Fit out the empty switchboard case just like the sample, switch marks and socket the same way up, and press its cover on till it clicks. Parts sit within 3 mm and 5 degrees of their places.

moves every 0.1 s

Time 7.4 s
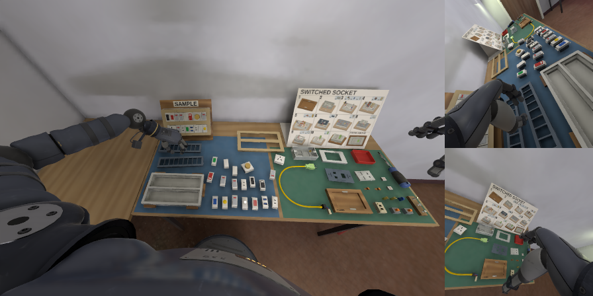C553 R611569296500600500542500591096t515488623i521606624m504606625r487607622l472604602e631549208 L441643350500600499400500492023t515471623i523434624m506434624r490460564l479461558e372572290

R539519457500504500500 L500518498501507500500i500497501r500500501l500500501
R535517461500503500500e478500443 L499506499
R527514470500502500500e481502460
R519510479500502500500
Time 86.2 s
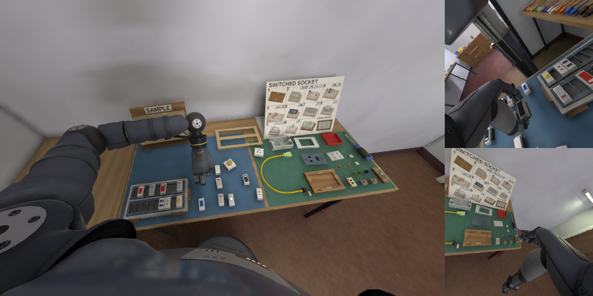C553 R626577280500600500546500589096t515488623i521606624m504606625r487607622l472604602e620549180 L468640318500600501483499599041t515481624i523426625m506426625r490458557l478459552e400580315

L435500489499501501500
L435500489499501501500
L435500489
L436500490500501500500
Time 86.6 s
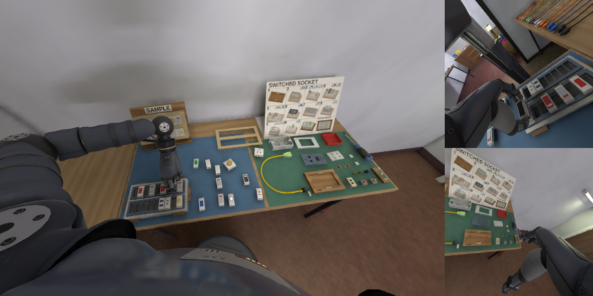C553 R626577280500600500546500589096t515488623i521606624m504606625r487607622l472604602e620549180 L440640314500600500484500599041t515481624i523426625m506426625r490458557l478459552e379573300

L436500490
L436500489
L437501489499501501500
L440501490
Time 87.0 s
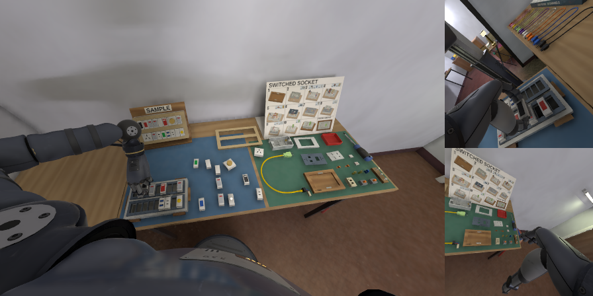C553 R626577280500600500546500589096t515488623i521606624m504606625r487607622l472604602e620549180 L413640309500600500486500599041t515481624i523426625m506426625r490458557l478459552e366563284

L451505493500501501500
L467512495
L483514497
L494509499
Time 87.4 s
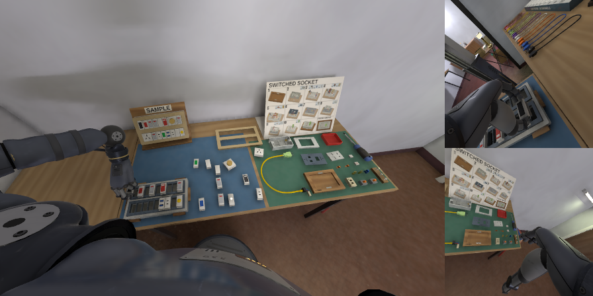C553 R626577280500600500546500589096t515488623i521606624m504606625r487607622l472604602e620549180 L401644307500600500486500599041t515481624i523426625m506426625r490458557l478459552e363559277

L499503501500500500500
hold
L501500500
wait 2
L500500500
Li500504500m501504499
